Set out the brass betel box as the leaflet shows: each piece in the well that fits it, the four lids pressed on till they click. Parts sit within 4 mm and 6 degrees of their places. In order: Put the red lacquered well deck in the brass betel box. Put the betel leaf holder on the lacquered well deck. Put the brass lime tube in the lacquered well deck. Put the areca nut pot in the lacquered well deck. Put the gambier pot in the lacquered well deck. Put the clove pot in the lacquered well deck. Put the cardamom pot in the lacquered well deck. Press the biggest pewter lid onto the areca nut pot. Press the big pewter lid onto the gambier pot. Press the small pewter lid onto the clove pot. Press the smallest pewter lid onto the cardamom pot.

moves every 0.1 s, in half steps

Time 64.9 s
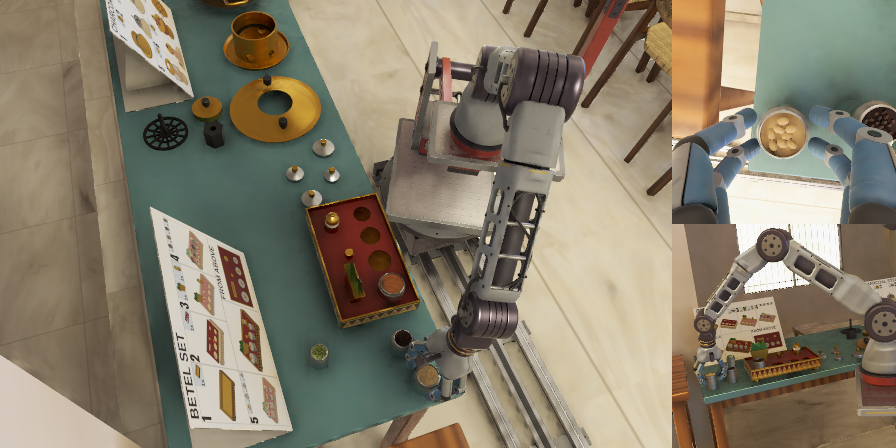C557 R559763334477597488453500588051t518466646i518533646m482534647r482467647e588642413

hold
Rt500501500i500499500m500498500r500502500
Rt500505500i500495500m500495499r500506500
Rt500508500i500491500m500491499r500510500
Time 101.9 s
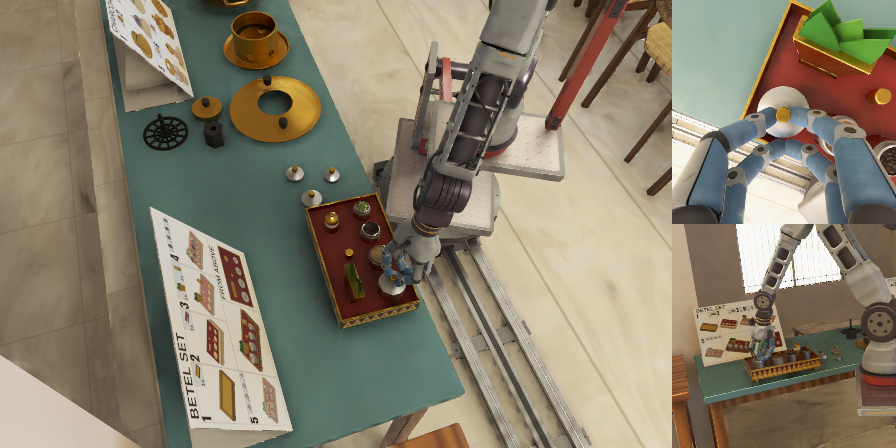C557 R546750385480596481432500573009t518488646i518512646m482506644r482495644e583615449

R500510500i497475487
R500514500i497475488
R500516500t500517492i497475488
Ri497475488
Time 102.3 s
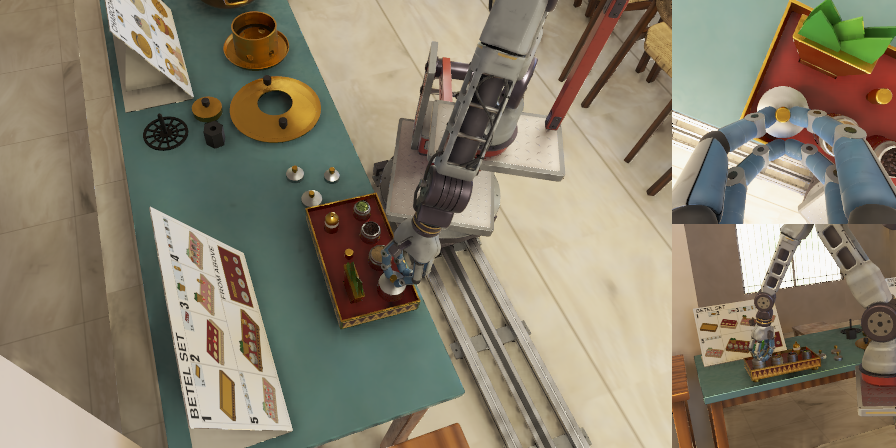C557 R546750385479596481432500573009t519487646i518512646m482506644r482495644e583615449

Rt500518491i497475487m500482490r500518490
hold
hold
R500506498t499519491i500473486m500480489r500519489
R500496500t499520490i500471485m500479488r500521488
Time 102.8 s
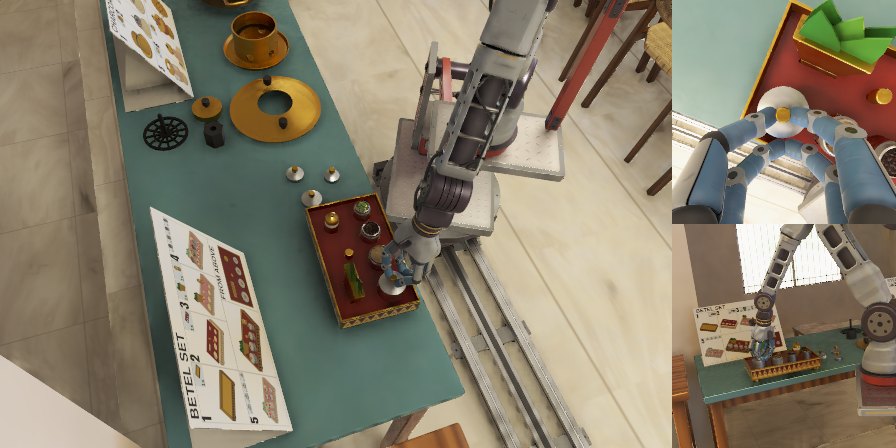C557 R546750385479596481432500573008t519488646i518512645m482506643r482496643e583615449

R500488500m500478487r500521487
R500480500t500520490
R500484498m500479488
hold
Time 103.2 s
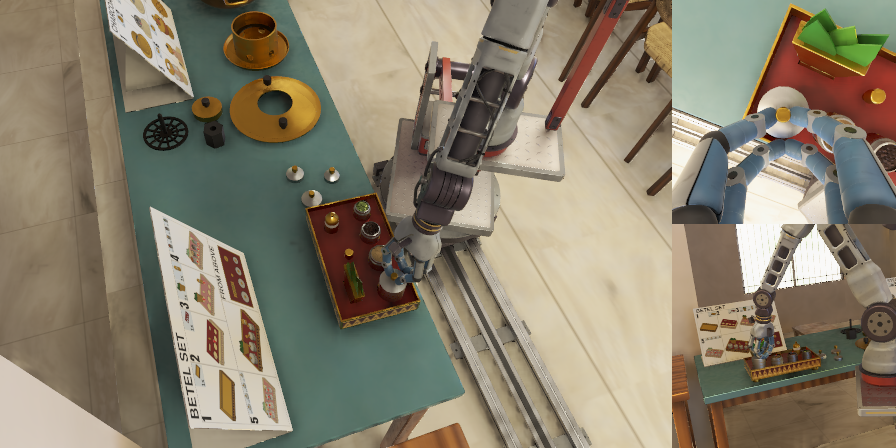C557 R546748385480596481432500573008t518488646i518512646m482506643r482496643e584614451

R500498500t500514494i500479490m500487493r500513493
Rt500511495i500482492m500490495r500509495
Rt500514494i499478490m500486493r500513493
R500504500t501517492i499476488m500483491r500516491
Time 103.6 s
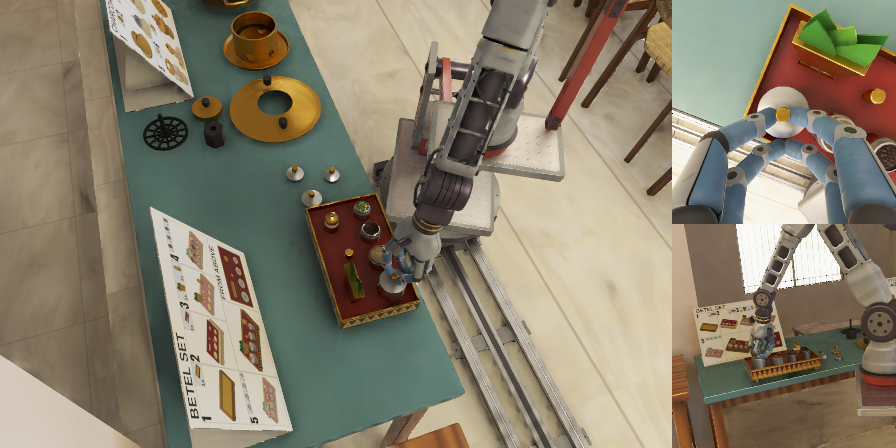C557 R546748385480596481432500573009t518487646i518512646m482506644r482495643e584614451

R500508500t501519491i499473485m500481489r500519489
R500510500t500517492i499475487m500483491r500517491
R500510500t500513494i499480491m500487493r500513493
Rt500504498i500493497m500495498r500505498
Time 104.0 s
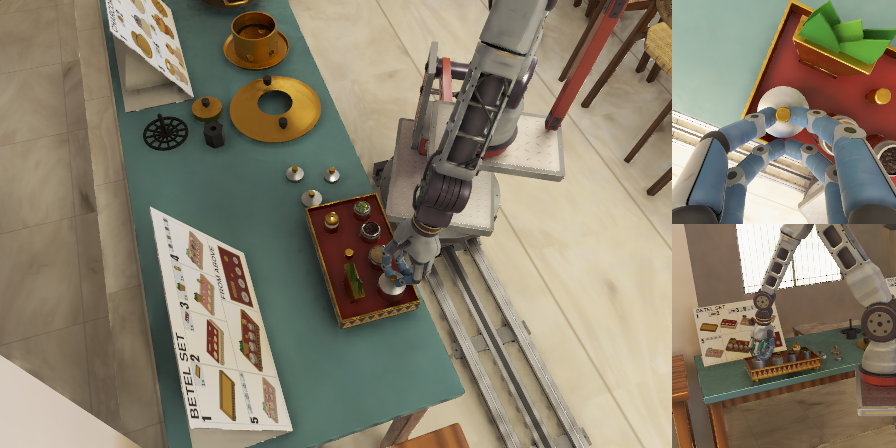C557 R546750385480596481432500573009t518487646i518512646m482506643r482495643e583615449

Rt500499500i500501500m500501500r500499500
R500500500
Rt500499500i500501500m500501500r500499500
hold
Rt500497500i500502500m500502500r500498500
Rt500494500i500506500m500508501r500492501
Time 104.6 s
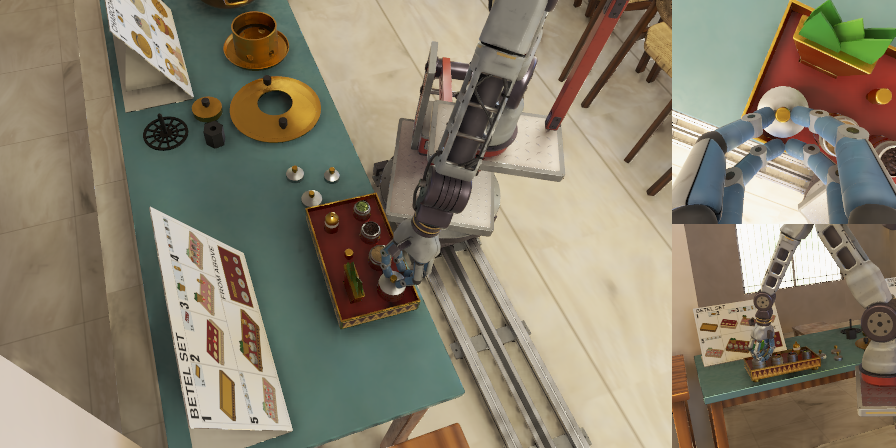C557 R546750385480596481432500573015t518484646i518515646m482509644r482492644e583615449

Rm500509502r500490502
Rt500498500m500509502r500490502
hold
Rm500504501r500496501
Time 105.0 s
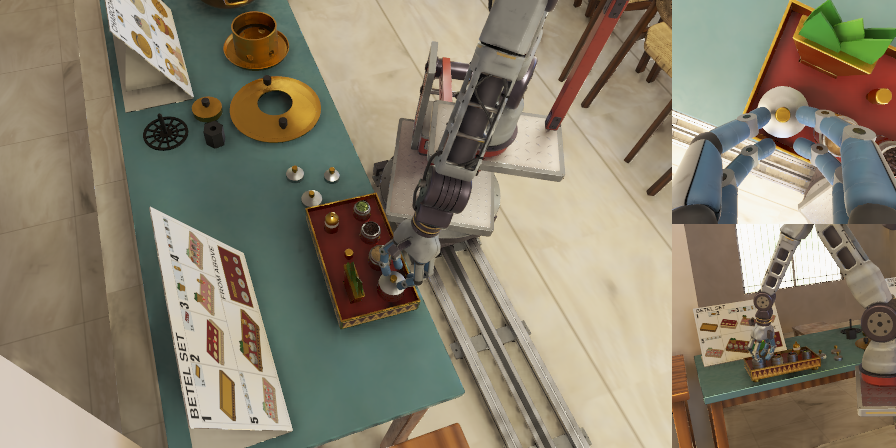C557 R546750385480596481432500573024t518480646i518520647m482518646r482482646e583615449

hold
hold
R500488500
R499476504t500498500i500502500m500502500r500497500
R485468523500498500500t500494500i500505500m500506500r500494500
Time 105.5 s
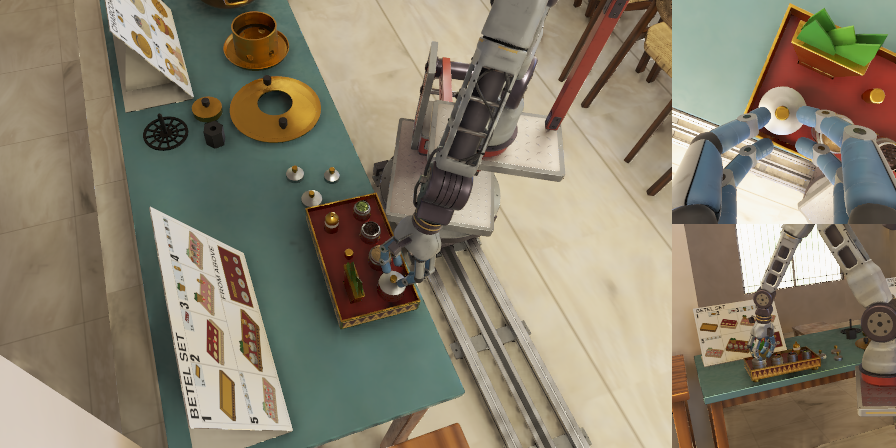C557 R545747385480596481432500573026t518479646i518521647m482520646r482480646e584614451

R467472544t500493500i500507500m500507500r500493500
R449482569498498502500
R439492585498496502500i500503500
R435498596
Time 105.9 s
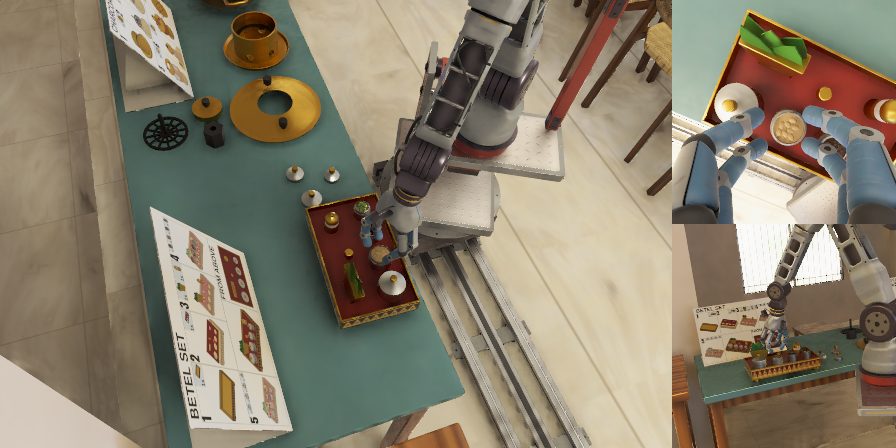C557 R535744400480596480430500571038t518473646i518527647m482527647r482474646e582611461

R433500596500496502500r500499500
R435502596
R435500596498496502500
R432500594498496502500
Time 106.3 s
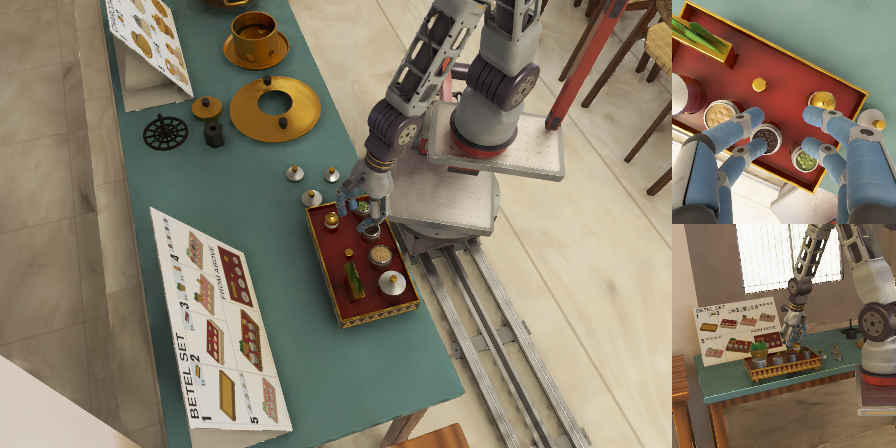C557 R521744419479595478428501570038t518473646i518527647m482527647r482473646e578609470

R433500596500496502500
R433500596500496502500
R433502596500496502500
R434512592501496504500
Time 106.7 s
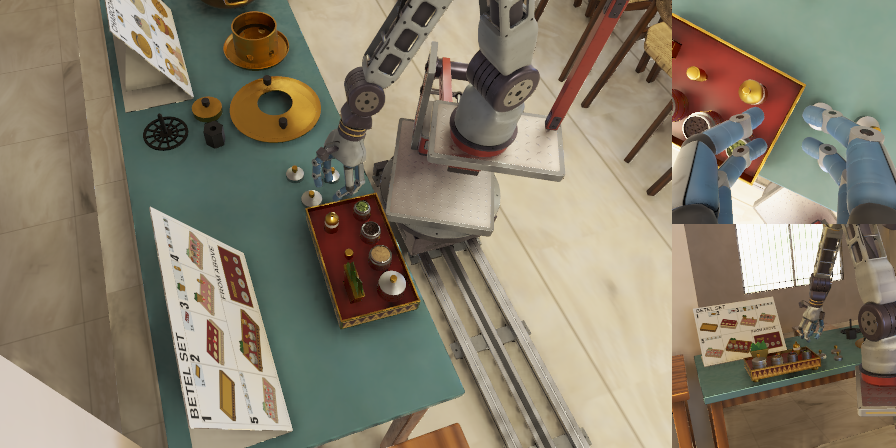C557 R507744438479595476427501568038t518473646i518527647m482527647r482473646e572609478

R439528587501496504500
R456550566500496502500
R472564539
R488558516
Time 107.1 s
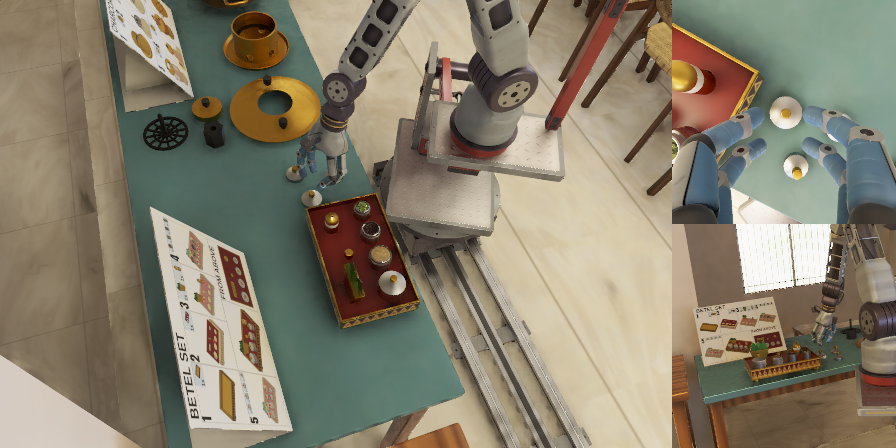C557 R499754450479595475425501566038t518473646i518527647m482527647r482473646e560613481

R497538507
R500518502
hold
hold
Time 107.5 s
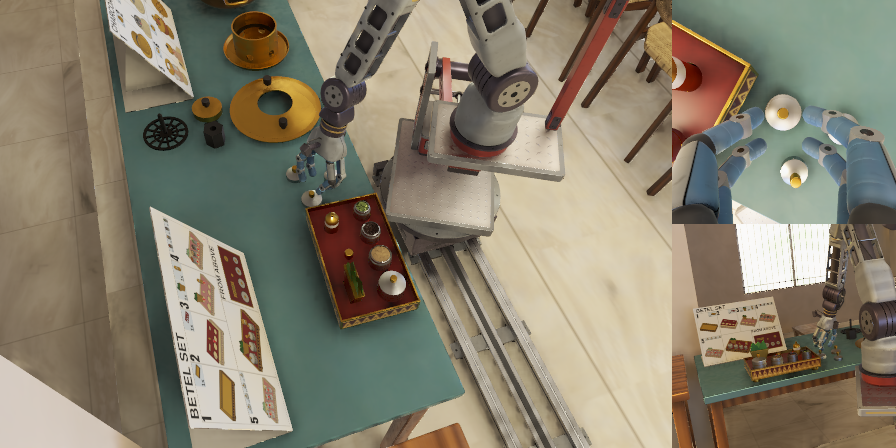C557 R499758450478595476425500566038t518473646i518527647m482527647r482473646e556616479

hold
R500510500t500503500i500497500m500497500r500503500
R502520500t500505500i500495500m500495500r500505500
R502536500
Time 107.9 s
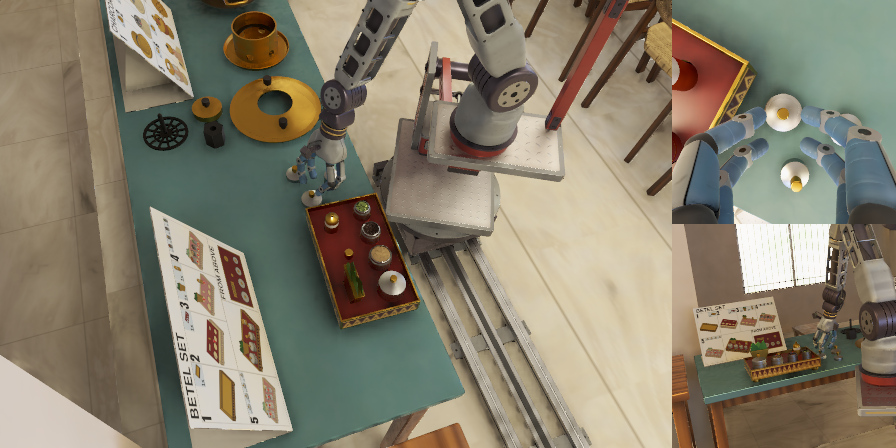C557 R499760450478595476425500566031t518477646i518524647m482524647r482476646e554617479

R502542502i500496499m500496499r500504499
R502540502t500511497i500484495m500484495r500516495
R500528502t500501500i500499500m500499500r500501500
R500514500t500507498i500491498m500491498r500509498
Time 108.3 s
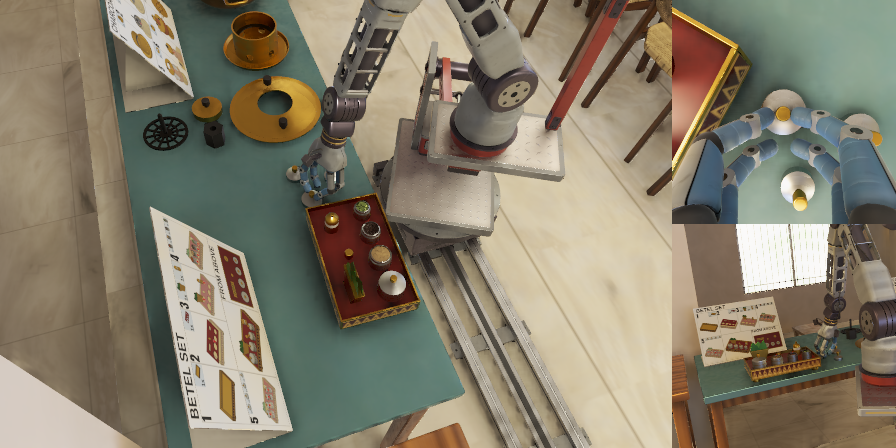C557 R499767450478595476425500566015t518484645i518514644m482514644r482486644e548621477

Rt500495502i500507503m500507503r500493503
R500500500
Rt500498502i500502502m500502502r500497502
Rt500504500i500496500m500496500r500504500
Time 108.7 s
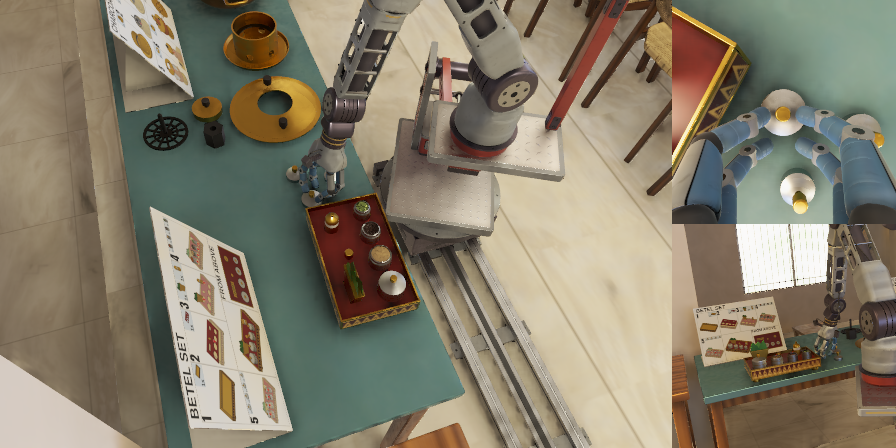C557 R499768450478595476425500566023t518480647i518519647m482519647r482481647e547621477

Rt500506500r500505500
Rt500506500i500494500m500495500r500505500
Rt500505500i500495500m500495500r500505500
Rt500501500i500499500m500499500r500501500
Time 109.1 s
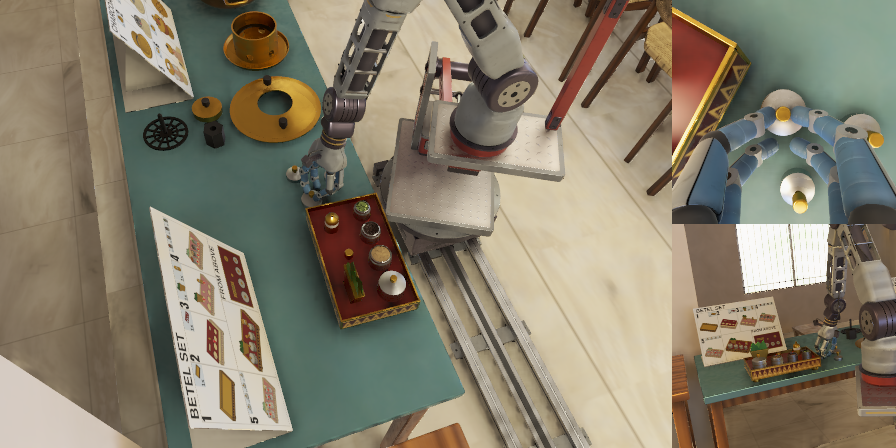C557 R499768450478595476425500566012t518486647i518514647m482514647r482486647e547621477

Rt500510495i500485493m500486494r500514494
R500500500t500519490i500473485m500475486r500525486
Rt500522488i500470483m500473484r500528484
Rt500519491i500473486m500482490r500519490
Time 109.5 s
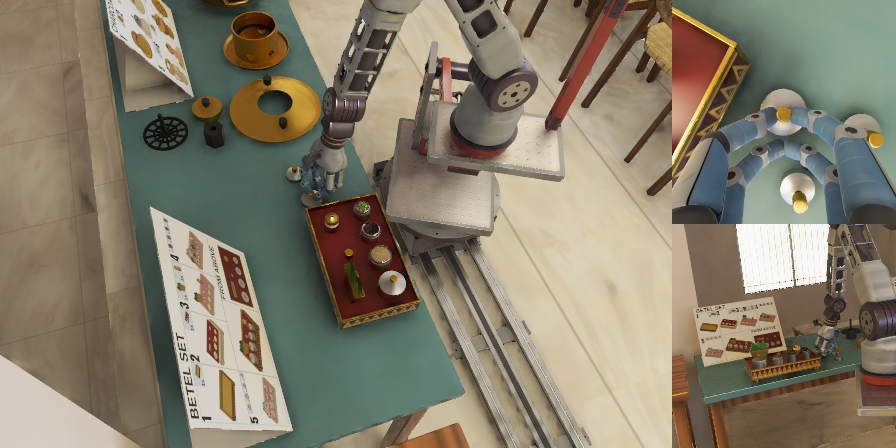C557 R499768450478595476425500566008t518488646i518512646m482505643r482495643e547621477

Rt500512495i500482492m500491496r500510496
Rt500509497i500486495m500494498r500506498
hold
R500498500
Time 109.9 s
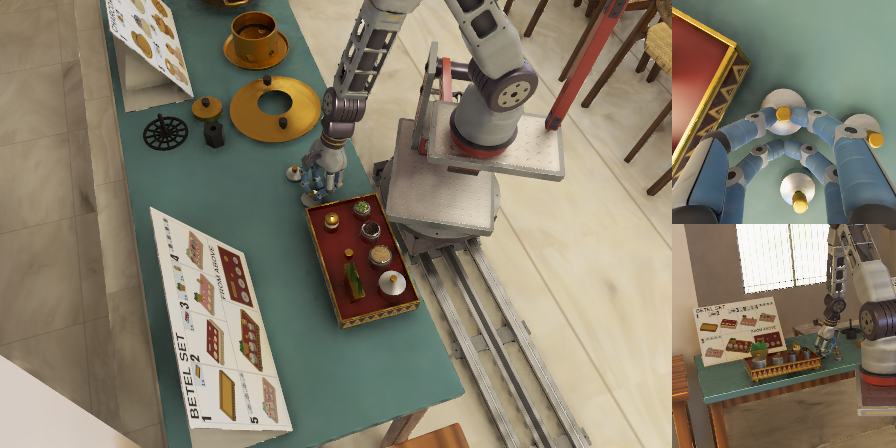C557 R499768450478595476425500566009t518487647i518513646m482506644r482494644e547621477

R500488500i500487494m500494497r500506497
R502474498t500509496i500487495m500495498r500505498
R511452490498502500500i500488495m500496498
R521436480500504500500t500508497i500489496r500504499
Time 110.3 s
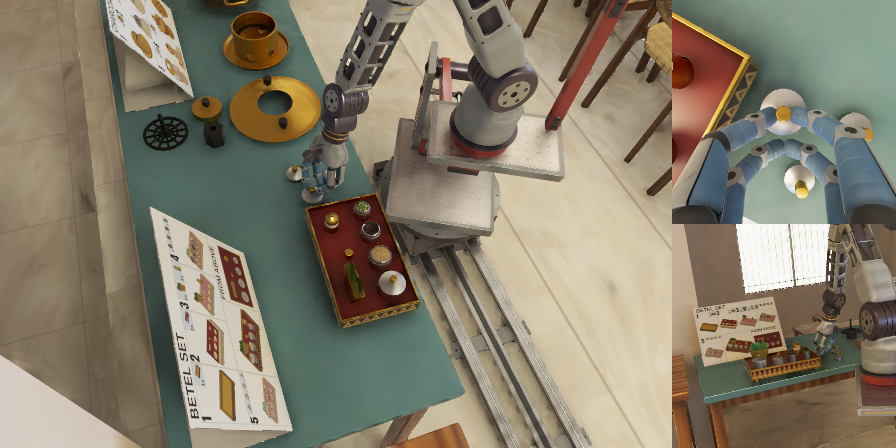C557 R500763450478594475426500567009t518487647i518513646m482506644r482494644e552618478

R532424470500506500500
R539424465500508500500m500496499
R550426457500510500500m500497499r500504498
R562434445500512498500t500507497i500490496
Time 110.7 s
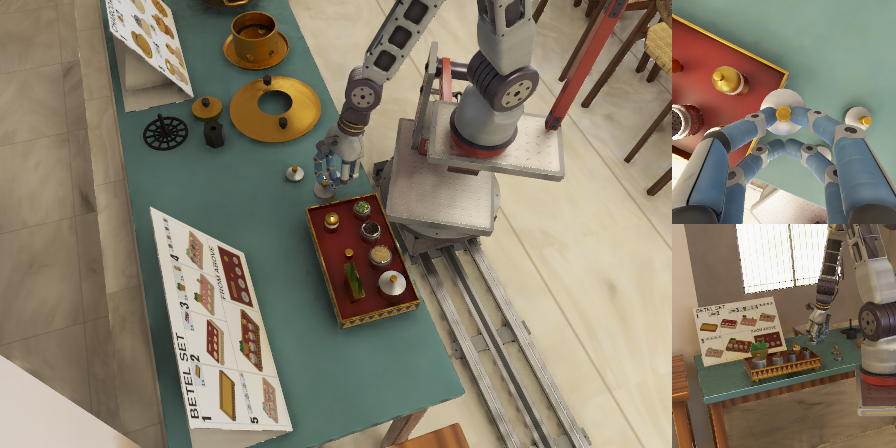C557 R509745441476594477430499571010t518487647i518513646m482507644r482494644e570609479

R572450433500514498500r500503498
R578472431500514498500m500497499
R577486429500514500500
R579496428498514498500t500508497i500489496
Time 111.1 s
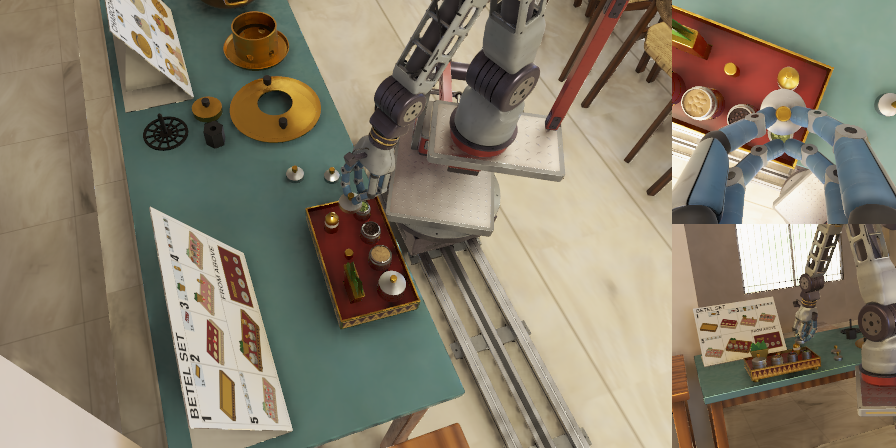C557 R525740428474594480437499578010t518487647i518513646m482507644r482493644e584606478

R581498426498516498500t500507497i500490496r500503499
R583500424498516498500t500508497i500489495m500496498r500504498
R583502424500516500500t500507497i500490496m500497499r500503499
R578506431500516498500t500509497i500488495m500495498r500505498
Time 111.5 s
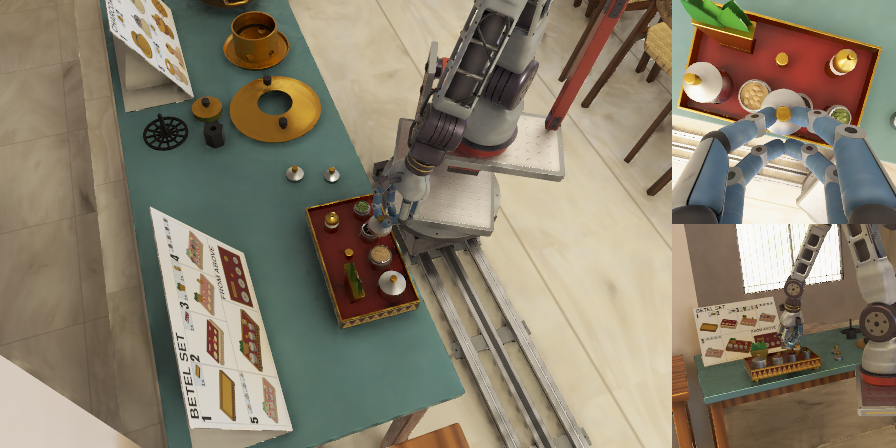C557 R542740413472594483446499584010t518487647i518513646m482506644r482493644e590606474

R564510443498512498500t500507497i500490496m500497499r500503499
R539518465498508498500t500508497i500489496m500496498r500505498
R518522485t500509496i500487494m500494497r500506497
R505516495t500507497i500490496m500497499r500503499
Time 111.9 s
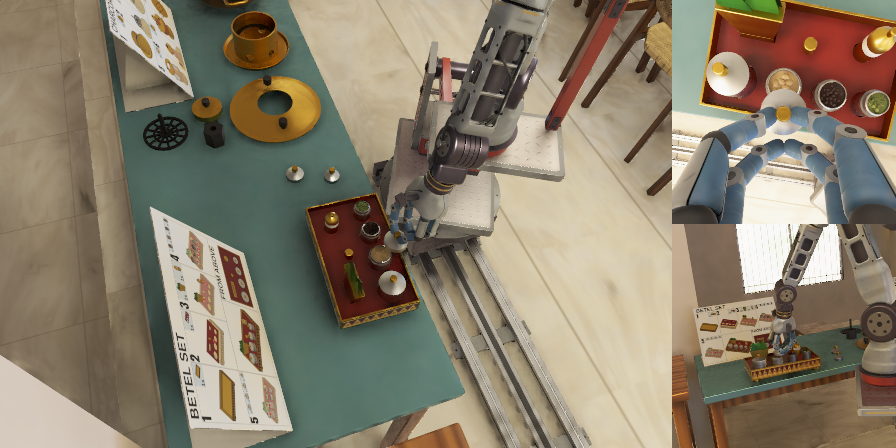C557 R549743406472594484450500586010t518487647i518513646m482506644r482494644e591607467

Rm500498499
hold
hold
R491500497
R480502491
